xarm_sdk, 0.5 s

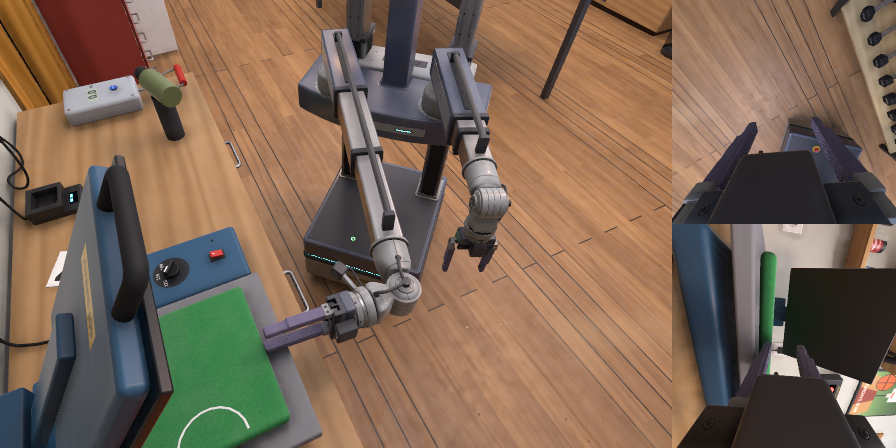R 957 50 962, 68 -72 10, -7 8 99, 36. L 518 340 699, 0 0 -100, 34 -94 0, 80. Camera 1193 249 1596, -60 -22 -77, -35 94 -1
right.set_servo_cartesian([957.0, 50.0, 961.9, 84.0, 0.1, 43.4])
right.set_gripper_position(384)
left.set_servo_cartesian([518.3, 339.8, 699.2, 179.8, 0.1, 19.8])
left.set_gripper_position(850)

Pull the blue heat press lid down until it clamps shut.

right.set_servo_cartesian([932.9, 57.6, 988.7, 77.6, 0.9, 48.2])
right.set_gripper_position(385)
left.set_servo_cartesian([518.2, 339.7, 699.6, 179.8, 0.1, 19.8])
